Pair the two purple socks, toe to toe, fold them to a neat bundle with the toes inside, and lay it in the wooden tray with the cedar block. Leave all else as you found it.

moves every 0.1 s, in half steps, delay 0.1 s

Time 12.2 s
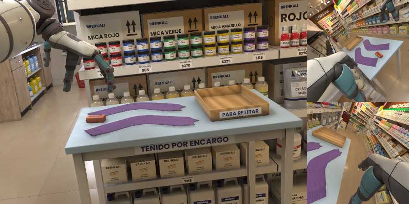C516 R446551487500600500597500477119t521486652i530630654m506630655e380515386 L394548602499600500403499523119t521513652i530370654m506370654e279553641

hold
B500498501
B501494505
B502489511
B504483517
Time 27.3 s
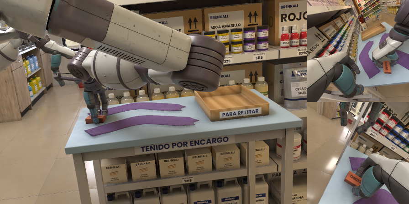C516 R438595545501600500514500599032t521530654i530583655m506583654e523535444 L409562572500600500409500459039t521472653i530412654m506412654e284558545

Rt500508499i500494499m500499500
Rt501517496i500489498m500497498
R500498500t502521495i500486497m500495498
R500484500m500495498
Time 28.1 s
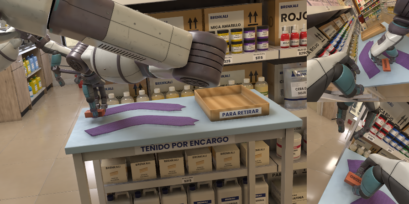C516 R438587545501600500514500599029t521532653i529582655m506583654e524533444 L409562572500600500409500459039t521472653i530412654m506412654e284558545

R499456502
R500478500
R500490500
hold
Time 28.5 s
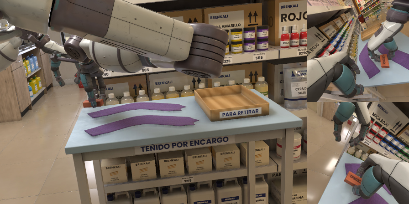C516 R438578545501600500514500599029t521532653i529582655m506583654e525528446 L409562572500600500409500459039t521472653i530412654m506412654e284558545

hold
R519498499
R542494498
R571490496
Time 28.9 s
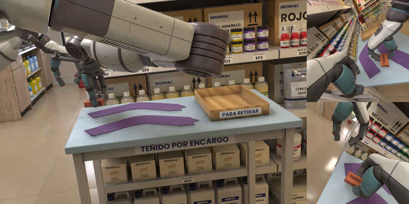C516 R441578545501600500514500599029t521532653i529582655m506583654e526528446 L409562572500600500409500459039t521472653i530412654m506412654e284558545

R592488492e533456433
R605484492e535448426
R610482493e530450423
R611484494e524456424
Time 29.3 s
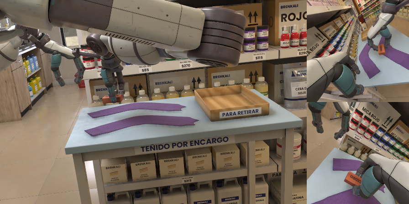C516 R463575544501600500514500599029t521532653i529582655m506583654e533517429 L409562572500600500409500459039t521472653i530412654m506412654e284558545

R612486492e518458427
R612490492e515462433
R614490493e509466439
R612498492e507468447
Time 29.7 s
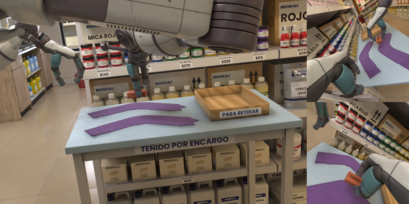C516 R486573542501600500514500599029t521532653i529582655m506583654e537509414 L409562572500600500409500459039t521472653i530412654m506412654e284559545

R613496495
R612502492
R612502492
R612502492
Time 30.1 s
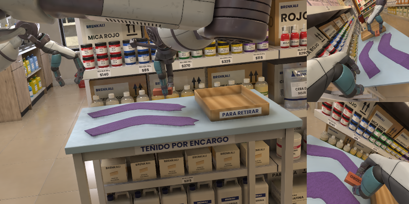C516 R510572541500600500514500599029t521532653i529582655m506583654e538504405 L409562572500600500409500459039t521472653i530412654m506412654e284558545

R613502495500502500500
R611502494e502482485
R612502492
R612502492
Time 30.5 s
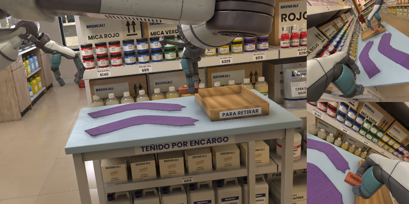C516 R531573540500600500515500599029t521532653i529582655m506583654e538502402 L409562572500600500409500459039t521472653i530412654m506412654e284558545

R611504494
R612504492
R610506493
R597522495
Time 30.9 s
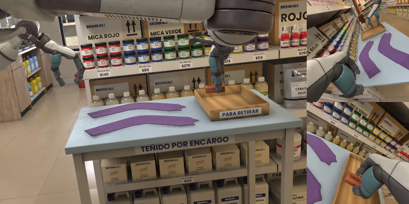C516 R555573538500600500515500599029t521532653i529582655m506583654e538501401 L409562572500600500409500459039t521472653i530412654m506412654e284558545

R578542496e500510521
R548562497
R522568498
R503566499
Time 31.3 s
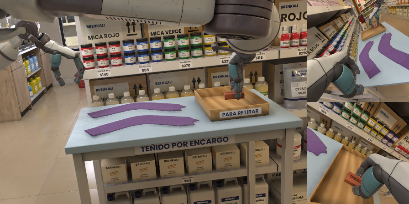C516 R569583538500600500515500599029t521532653i529582655m506583654e538503404 L409562572500600500409500459039t521472653i530412654m506412654e284558545

R500550500
R498528499
hold
hold
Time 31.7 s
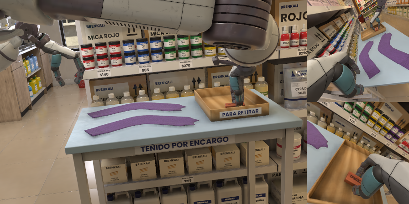C516 R569592538500600500515500599029t521532653i529582655m506583654e537508406 L409562572500600500409500459039t521472653i530412654m506412654e284558545

R500500500
hold
R500504500
R500508500
R500512500
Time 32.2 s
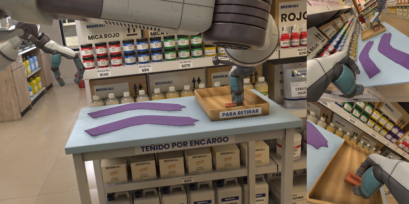C516 R569592538500600500515500599029t521532653i529582655m506583654e537508406 L409562572500600500409500459039t521472653i530412654m506412654e284558545

R500512500
R500510500
R500500500
hold
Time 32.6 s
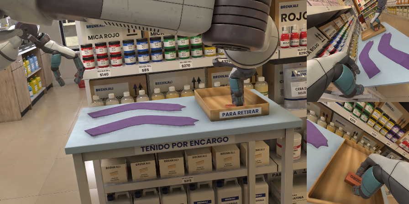C516 R569593538501600500515500599029t521532653i529582655m506583654e537508407 L409562572500600500409500459039t521472653i530412654m506412654e284558545

R500500500
hold
hold
hold
Rt502510498i500493498m500497499 L513506498
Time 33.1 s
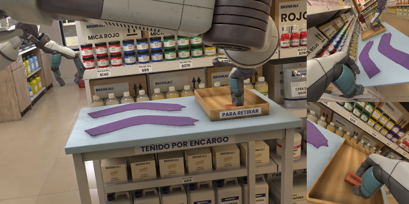C516 R569593538500600500515500599029t521532653i529582655m506583654e537508407 L409562572500600500409500459039t521472653i530412654m506412654e284558545

R500498500t501500500i500499500m500499500 L530516496500498500500
R500496500t500499500i500501500m500501500 L550528493
R502492501 L562538491500496500500
R502480501t499500500i500501500m500502500 L569550491
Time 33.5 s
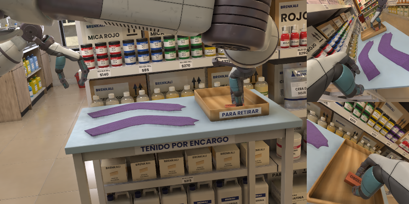C516 R569593538501600500515500599033t521530653i529583655m506583654e537508406 L416566571500600500409499458039t521472653i530412654m506412654e292563545

R500462500i500501500 L571560492501496498500
R500438500t500496500i500505500m500505500 L564564492503496499500
R500424500499498502500t500492500i500509500m500508500 L553562491
R494414503499494502500t501493500i500509500m500508500 L541548493501498498500
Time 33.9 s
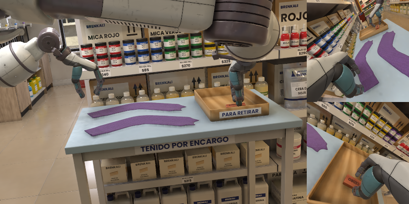C516 R569586538501600500515500599036t521529653i529585655m506586654e537506405 L429577570499600499411499455039t521472653i530412654m506412654e301568543

R482422508500490500500i500505500 L528534495
R461446520500478500500e504484509 L514516499
R445474529499468502500e502494524
R438494534499462502500
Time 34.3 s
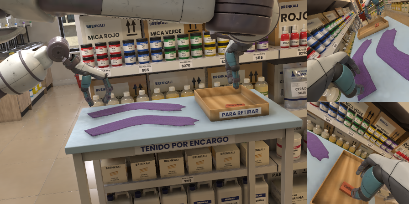C516 R565570539501600500506500600051t521522653i529594655m506594654e538501404 L436584568500600500411500455039t522472653i530412654m506412654e306572541

R435502535499462502500 L499500502
R436508533499462502500
R436506533500462500500
R437504531502462501500
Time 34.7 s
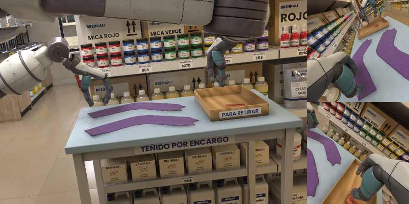C516 R551570546500600500479500598051t521522653i529594655m506594654e538504412 L436584569500600500411500455039t522472653i530412654m506412654e306572540

R437504531501462503500e497512546
R436504533499462502500
R438504534500462500500
R436506533500462500500 L500500500
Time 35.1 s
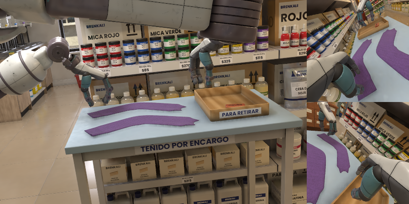C516 R538570553500600500452500588051t521522653i529594655m506594654e537507421 L436584569500600500411500455039t522472653i530412654m506412654e306572540

R437508531499462502500
R436520533499462502500
R436536533499462502500e483520564
R439554532500464500500
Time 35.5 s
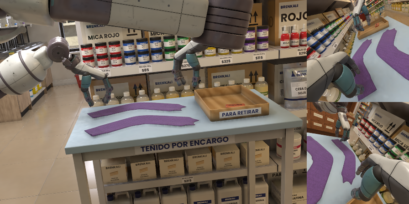C516 R524573560500600500430500571051t521522653i529594655m506594654e535511433 L436584569500600500411500455039t522472653i530412654m506412654e306572540

R444558531500466500500
R454556520498472499500
R469538515500482500500
R484520507500492500500
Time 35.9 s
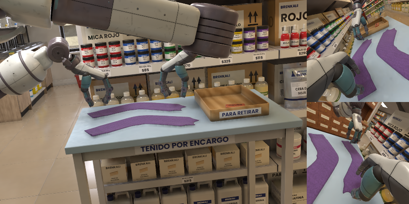C516 R512585566500600500414500550051t521522653i529594655m506594654e529518447 L436584569500600500411500455039t522472653i530412654m506412654e306572540

hold
hold
R501500498500500500500
Rt500504500i500497500m500498500 L500504500
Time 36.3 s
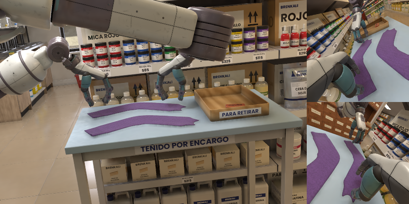C516 R510587566500600500413500549051t521522653i529594655m506594654e529519447 L436584569500600500411500455039t522472653i530412654m506412654e306572540

R502510501501500503500t500505500i500495500m500495500 L500516500501500498500
R502520501503500504500t500505500 L498530499502498497500
R503528499503500504500t500504499i500497499m500499500 L498538499503498495500
R502524501503500504500t500511498i500493498m500498499 L498534499503500495500
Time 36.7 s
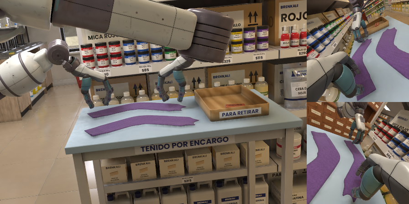C516 R510590566498600501413498548041t522527653i529589655m506589654e528521447 L436589568501600501411502454039t522472653i530412654m506412654e304574537

R500520500t499500500i501500500m500499500 L498526499502500497500
R497518501t500497501 L499518502
R499512502t500495501i500503501 L499512502
R500512500 L500512500
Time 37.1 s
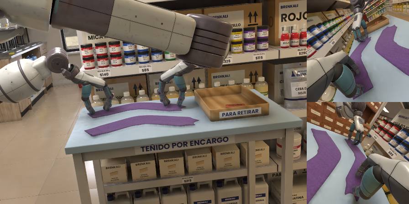C516 R511593566496600502413496548037t521530653i530587654m506589654e527523447 L436593569504600502411504454039t522472653i530412654m506412654e302575535

R500512500 L501514498
R500514500
R500516500
L499512502
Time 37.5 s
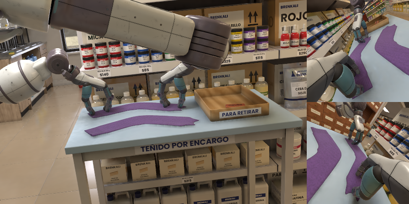C516 R510595567497600502413496548040t521528653i530588655m506589654e526523448 L436594568503600502411504454039t521471653i530412654m506412654e302575535

R500512500 L501510503t501502500
R500510500 L501508503
Rt501499500 Lt501503500
Lt501503501
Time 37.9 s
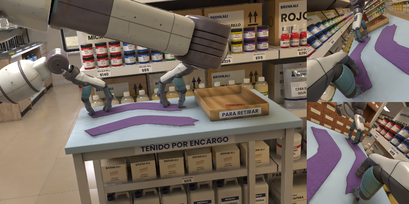C516 R510595566498600501413497548039t521528653i530588655m506589654e527523448 L435594569503600502411503454038t521471653i530412654m506412654e302575535

hold
Lt501503501
Rt501500501i500498500m500499500 Lt501501500i500501500m500501500
R499508502t500504500i500495500m500495500 L503508502t500497500i500504500m500505500
R496508503i500495500 L505506503
R495508504t500505500i500495500m500495500 L507506504i500504500m500505500
R495508504i500495500m500495500 L507506504t501496500i500504500m500505500
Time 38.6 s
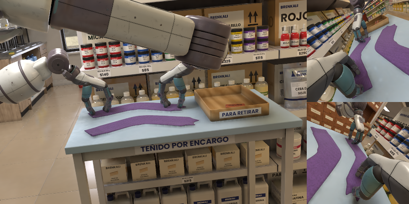C516 R510595567497600501413497548034t521529653i530584655m506585654e527524448 L436594569503600502411504454034t521470653i530415654m506415654e303575535

R494506503t501504500i500495500m500495500 L507506504i500504500m500505500
Rt500504500i500494500m500495500 L507506504t501496500i500504500m500505500
R495508502t500505500i500494500m500495500 L507506504i500504500m500505500
R496508503i500494500m500495500 L507506504t500496500i500504500m500505500
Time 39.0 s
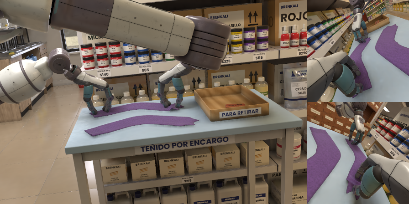C516 R509595567497600502413497548024t521533653i530578655m506579654e526524449 L437594569503600502411504454026t521467653i530420654m506421654e304575536

R494508503t500505500i500494500m500495500 L507506504t500496500i500505500m500505500
R495508504t500505500i500494500m500495500 L507506504t500496500i500505500m500505500
R496508503t500505500i500494500m500495500 L507506504t500496500i500505500m500505500
R496508503t500505500i500494500m500495500 L507506504t500496500i500505500m500505500
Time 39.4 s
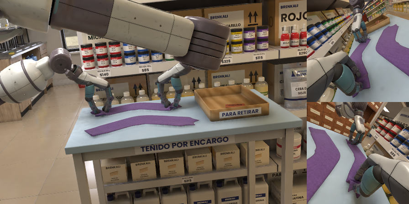C516 R508595568497600502413496548012t521539653i530571655m506572655e526524449 L438594570503600502411504454016t521463653i530426655m506428655e305575536

R495508502t500505500i500493499m500495500 L507506504t500496500i500505500m500505500
R495508502t500505500i500493499m500495500 L505504503t501496500i500505500m500505500
R496508503t501505500m500495500 L504506505t501496501i500505500m500505500
R496508503t501506500m500494500 L504506505t501496501i500506500m500506500
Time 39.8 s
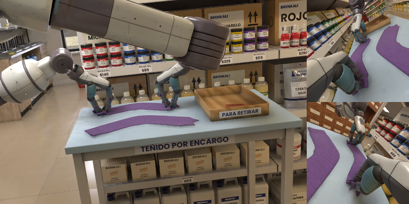C516 R507595569497600502413496548000t521544654i530563655m506566655e526524450 L439594570504600502411504454004t521458653i530432655m506434655e306575536

Rt501503499m500499499 Lt500495500i500506499
Rt502517495i499488496m501495497 L503508502t500493499i500505499
R500510500t504530488i499480491m501490495 Lt500496499i500502499
Rt505539482i498473487m501487494 Lt502483495i500511496m500506497
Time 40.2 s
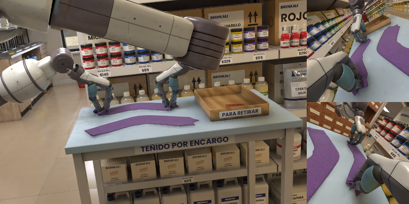C516 R506595569497600502413496548000t521545654i530562655m506563654e526524450 L440594571504600502411504454000t521456654i530436655m506438655e307575536

Lt504470488i499520491m501510494
Ri499474487 Lt505461482i498526487m501514492
hold
hold
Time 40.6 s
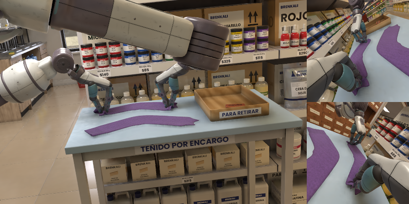C516 R506595569497600502413496548000t521547653i530560654m506560654e526524450 L440594571504600502411504454000t521454653i530437655m508439655e307575536

Li498525488m496513492
L500506500
R502496501 L500496500
R502480501 L500480500
R502458501 L501458503
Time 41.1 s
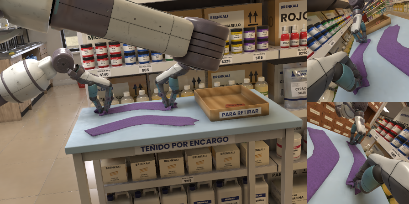C516 R506595569497600502413496548000t521548653i530561654m506560654e526524450 L440593571504600502411504454000t522455654i530438655m511439655e307575536

R502442501 L502440501
R500444500502502501500 L500444500500502500500
R500458500 L500458500
R500480500499500502500 L500478500
